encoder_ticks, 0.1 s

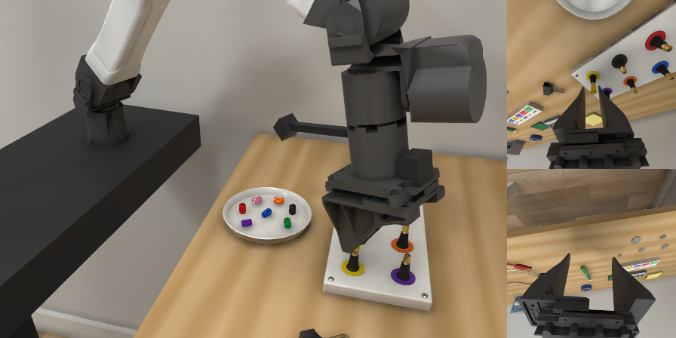R joints -13 -4 133 29 77 -3, 338 -325 75, 40 14 -91, 9 98 19, 75. L joints 17 39 77 49 87 -8, 490 162 62, 22 -12 -97, 43 90 -1, 24. Camera 523 -261 392, -30 81 -50, 94 34 -1
1905,2002,3565,2380,2925,2017,75,2246,2496,2924,2609,3039,1960,24

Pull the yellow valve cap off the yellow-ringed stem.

1905,2002,3565,2380,2925,2017,75,2245,2499,2911,2641,2978,1689,24
